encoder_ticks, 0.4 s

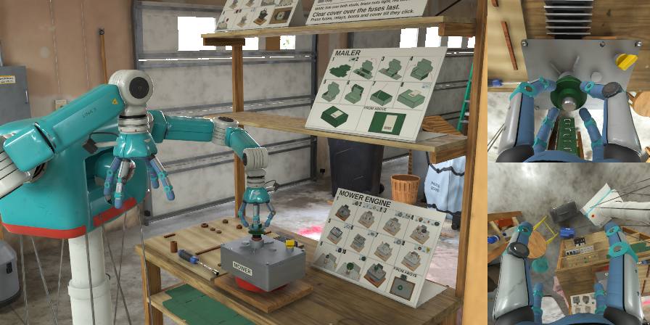R joints 71 73 -36 111 106 -115 -32, 388 -326 480, 0 1 -100, 0 100 1, 126, tips 0 -73 123, 72 0 123, 0 72 123, -72 0 123. L joints 64 59 -70 102 81 -81 -111, 456 270 220, 1 -1 -100, 97 24 1, 50, tips 0 31 123, 33 0 123, 0 -32 123, -33 0 123. Torso joints 674. Base. Camera 906 -1187 751, -31 93 -21, 95 32 -2
2858,2883,1642,3310,3250,739,1679,126,0,-73,123,72,0,123,0,72,123,-72,0,123,2776,2720,1250,3205,2972,1132,789,50,0,31,123,33,0,123,0,-32,123,-33,0,123,674,0,0,2048

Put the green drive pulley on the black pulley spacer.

2858,2883,1642,3310,3250,739,1679,126,0,-73,123,72,0,123,0,72,123,-72,0,123,2825,2757,1288,3247,3033,1071,804,50,0,32,123,32,0,123,0,-32,122,-32,0,123,675,0,0,2048
